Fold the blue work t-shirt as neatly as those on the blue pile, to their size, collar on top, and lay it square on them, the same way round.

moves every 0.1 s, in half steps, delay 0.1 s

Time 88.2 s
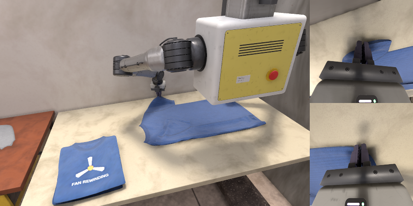C529 R617664561491592537598501521005e685575524 L501657561505597525598501478004e457579489

R501482487523500505500 L506456468508486498500
R502482485523500505500 L505454465508486498500
R504480486523500505500 L506456461507484500500
R505482484521500504500 L505458458507484500500
R505486484521500504500 L507462459507484500500
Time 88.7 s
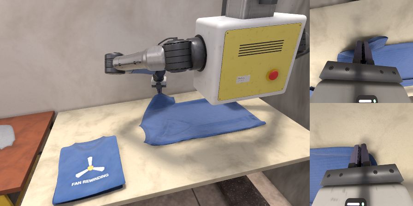C529 R618658557487582556598500521005e692578517 L502645550502594533600501492004e447572481

R504488482523500505500 L507466459507484500500
R506488480523500505500 L508468458506484499500
R506488480523500505500 L508470453506484499500
R504490482523500505500 L506472452507484500500
R506492480523500505500 L506476452506484501500e486492482
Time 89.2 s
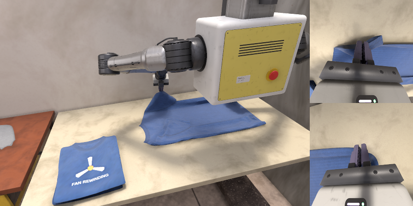C529 R619655552484568572598500521005e696582512 L504636539497592539600500507004e442571474

R506494480520500506500 L508482453504484500500
R504496482520500506500 L507490455503482499500
R506498483521500504500 L507502455502482501500
R504502482520500503500 L507508455502482501500
R506506483518500504500 L507514455502482501500
